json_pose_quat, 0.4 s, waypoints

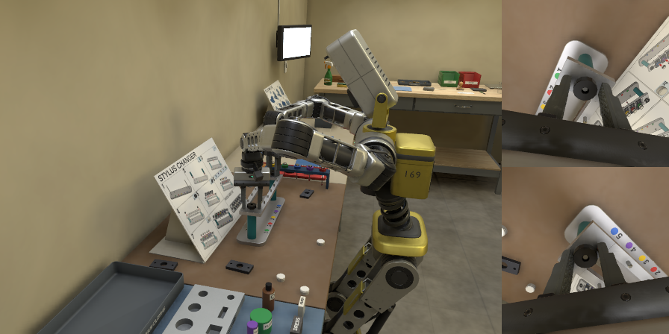R 410 -127 131, 0 0 -100, -82 57 0, 33. L 409 183 133, 0 0 -100, 97 26 0, 38. Base. Camera 87 1332 707, 26 -90 -35, -96 -27 0
{"right": {"position": [0.410, -0.127, 0.131], "rotation": [0.002, 0.466, -0.885, -0.001], "gripper": 0.033}, "left": {"position": [0.409, 0.183, 0.133], "rotation": [0.002, 0.609, 0.793, 0.000], "gripper": 0.038}, "base": [0.000, 0.000, 0.000]}

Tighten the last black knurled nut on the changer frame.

{"right": {"rotation": [0.002, 0.440, -0.898, -0.002], "gripper": 0.000}, "left": {"rotation": [0.002, 0.632, 0.775, 0.000], "gripper": 0.000}}
